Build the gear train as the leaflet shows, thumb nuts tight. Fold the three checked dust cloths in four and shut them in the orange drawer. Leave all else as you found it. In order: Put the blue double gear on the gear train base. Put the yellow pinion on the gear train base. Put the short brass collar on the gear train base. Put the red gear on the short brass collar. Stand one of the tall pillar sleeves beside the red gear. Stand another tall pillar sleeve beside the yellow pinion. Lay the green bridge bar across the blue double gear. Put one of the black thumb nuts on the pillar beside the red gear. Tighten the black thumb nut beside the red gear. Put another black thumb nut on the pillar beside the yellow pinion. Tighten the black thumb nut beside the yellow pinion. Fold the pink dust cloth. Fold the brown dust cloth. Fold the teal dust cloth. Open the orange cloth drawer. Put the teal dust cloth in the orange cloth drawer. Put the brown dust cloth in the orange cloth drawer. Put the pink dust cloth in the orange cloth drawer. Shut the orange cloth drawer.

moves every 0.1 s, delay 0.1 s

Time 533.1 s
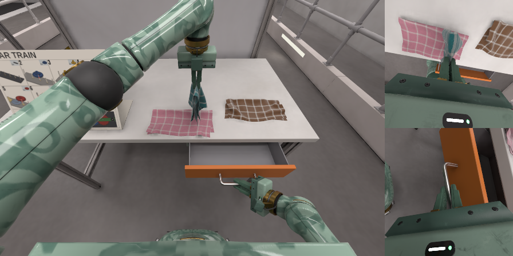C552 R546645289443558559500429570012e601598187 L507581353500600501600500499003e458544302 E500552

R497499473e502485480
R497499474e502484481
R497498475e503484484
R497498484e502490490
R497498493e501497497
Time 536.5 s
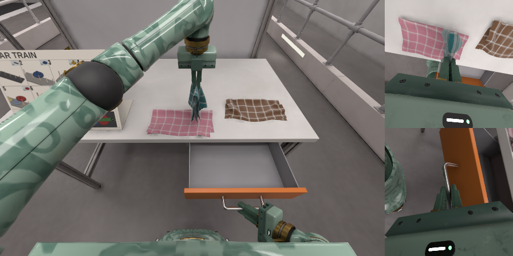C552 R547645270443558559500429570012e603586175 L507581353500600501600500499003e458544302 E500552

R499500495
R499500492
hold
hold
hold
R499500499500499500522
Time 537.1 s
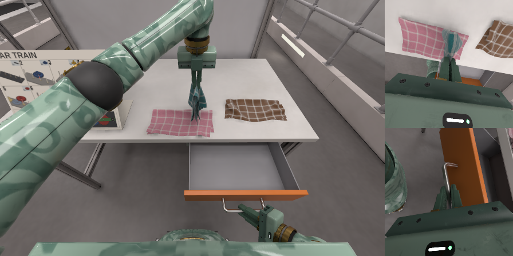C552 R547645269443558559500429570012e604584175 L507581353500600501600500499003e458544303 E500552

hold
hold
hold
R501498498e500498498
R510490489e511482494
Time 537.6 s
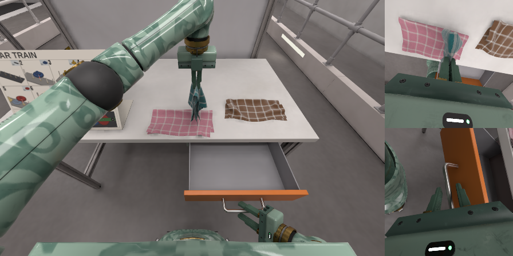C552 R546645268443558558499429570034e604584175 L507581353500600501600500499003e458544303 E500552

R517482482e522467493
R513485486e519473496
R505494495e508489499
Re501499500
hold
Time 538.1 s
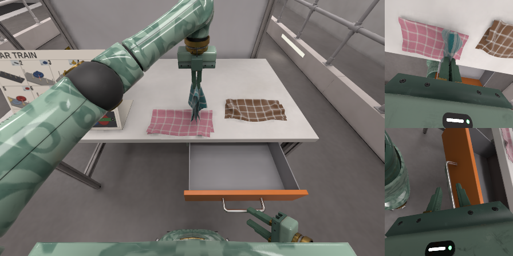C552 R551640263443558558499429570034e611575173 L507581353500600501600500499003e458544302 E500552

hold
hold
R500497499e508495505 L500497499
R500491500e520487513 L500490499e500486498
R500483500e525479517 L500481499e501475495
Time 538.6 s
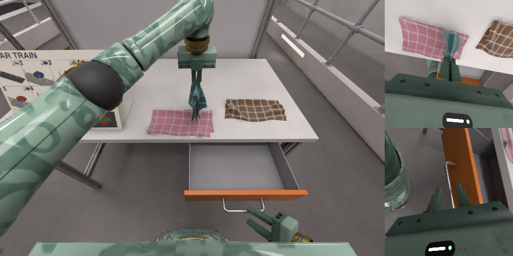C552 R551640264443558558499429570034e614574175 L507581354500600500600500499003e459543303 E500552

R500476500e522475515 L500474499501500500500e503469493
R500472499e518472511 L500471498e506468492
R501473499e514474509 L500473499e508471491
R501477500e511477507 L500476500e510474492
R500479500e509479508 L500480500e510477492
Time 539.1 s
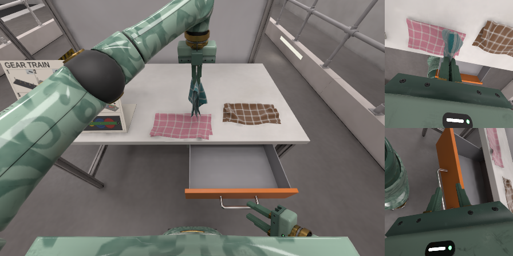C552 R551638268443558558499429570034e623572186 L507579358500600501600500499003e462539303 E500552

R500482500e508479508 L500483500e511479492
R500488499e507484509 L500489500500500500500e511485492
Re506491507 Le507495497
R500499500 L500501500500500500500
hold
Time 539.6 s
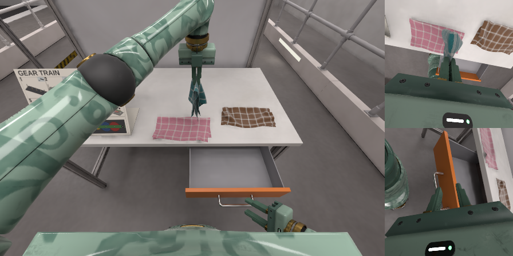C552 R551641271442558558500429571034e626573192 L507582361500600501600500499003e465541303 E500552

hold
hold
hold
hold
hold
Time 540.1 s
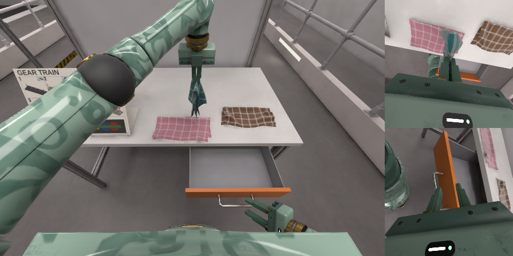C552 R551640271442558558499429571034e626573192 L507582361500600501600500499003e465541303 E500552

hold
hold
R507496519500501500522 L508505487
R514493537 L516512474
R517492547 L519516468499500500500
R517491546 L519516467
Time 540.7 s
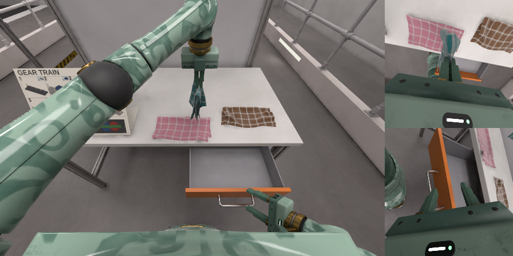C552 R555639280443558558500429571056e631574203 L511585354500600501600500499003e461548303 E500552

R517491545 L520515466
R516491544500501499500 L519514467
R512492538496506500500 L517512473
R508493529493512501500 L514509480
R506494523491515501500 L513506483499500500500
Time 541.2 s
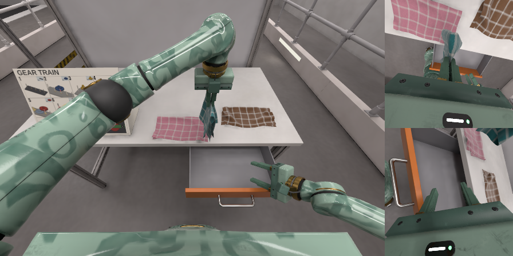C552 R562634302446560559504432573056e635573219 L521592339500600501600500499003e460554302 E500552

R506494523491516501500 L512505483
R506494524490516501500 L512506483
R507495524490516501500 L512507484
R507495524490516500500 L512507484
R506494523491516500500 L512506484
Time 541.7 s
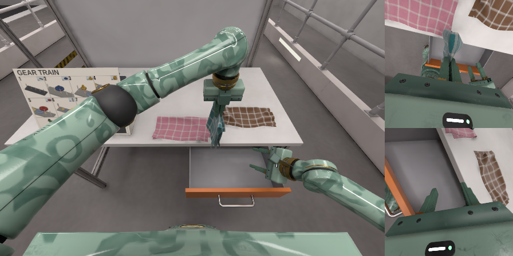C552 R566632315461570560528447580056e629585224 L527596330500600500600500499003e463556301 E500552

R506494523491516501500 L512505484
R506495523490516501500 L512506484e509505497
R506494522490515501500 L512506484e509507496
R506494522491515501500 L513506484
R506494522491516501500 L512506484
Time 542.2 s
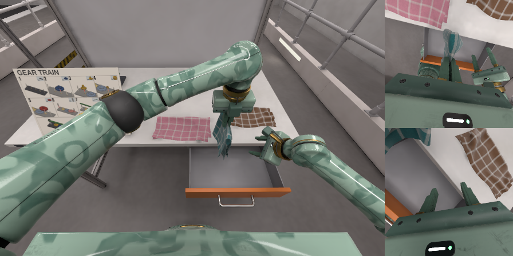C552 R569629327475579556551462577056e622592237 L534599322500600500600500499003e467559300 E500552

R506494522490516500500 L512506484
R506494522490515500500 L512506484
R506494522491515501500 L512506484
R506494522491516501500 L512506483
R506493521490516501500 L511507485
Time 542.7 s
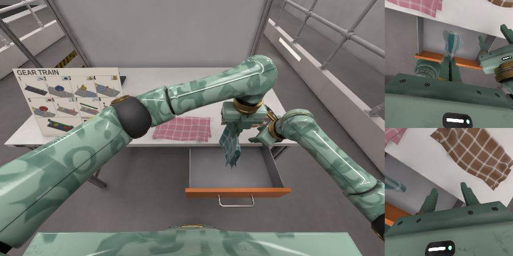C552 R572626339488588546572476565056e614594254 L541603314500600500600500499003e471560298 E500552

R505494521490515501500 L508511491
R504495521491515501500 L505516496499499500500
R503495521491515501500 L503519499
R503494521491516501500 L503519500500500500500e504514493
R503495521490516500500 L503518500e504514493
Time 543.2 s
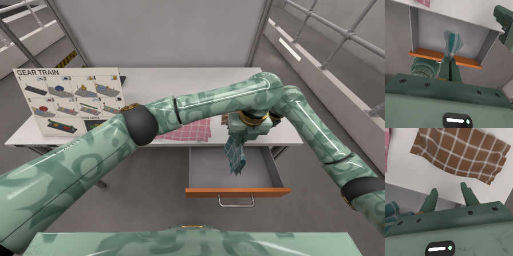C552 R574624350496595531588488546056e605591271 L544610311500600499600500500003e474566295 E500552

R503495521490515500500 L503518500e504512493
R503494521491515501500 L503518500
R503494521491516501500 L503519499
R503495521491516501500 L502518499
R503495521491515501500 L502518500
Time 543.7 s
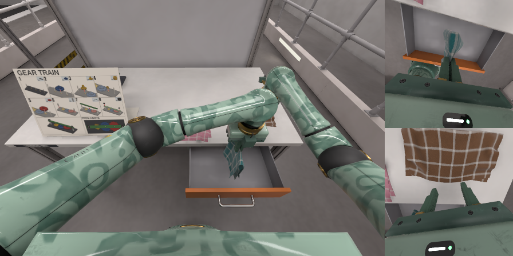C552 R576621361500599513598497521056e593582287 L546621311500600499600500500003e476571291 E500552

R502494521491515501500 L503518500
R502494519492514500500 L503517499
R501496511495509500500 L502510499
hold
R501499500 L500500499
